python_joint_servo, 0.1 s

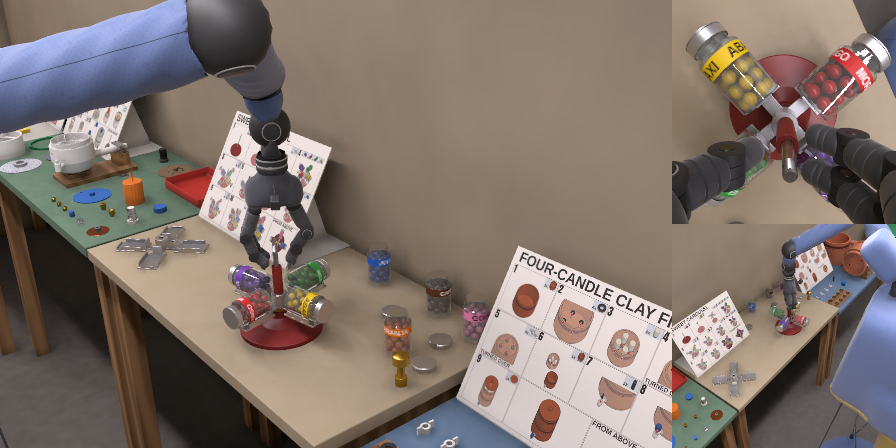R joints 111 42 -124 110 -67 9 6, 717 -272 167, -2 1 -100, -85 52 2, 30, tips 0 -27 177, 15 26 178, -15 25 178. Torso joints 750. Base. Camera -6 -1582 899, 50 76 -41, 82 -57 -5
arm.servo_j([1.940, 0.741, -2.168, 1.923, -1.162, 0.155, 0.108])
arm.gripper.move(0.030)
arm.move_thumb(0.000, -0.027, 0.177)
arm.move_index(0.015, 0.026, 0.178)
arm.move_middle(-0.015, 0.025, 0.178)
torso.move(0.750)
base.move(0.000, 0.000, 0.000)

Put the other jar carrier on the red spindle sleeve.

arm.servo_j([2.004, 0.731, -2.151, 1.949, -1.197, 0.213, 0.131])
arm.gripper.move(0.036)
arm.move_thumb(0.000, -0.030, 0.177)
arm.move_index(0.015, 0.029, 0.178)
arm.move_middle(-0.015, 0.028, 0.178)
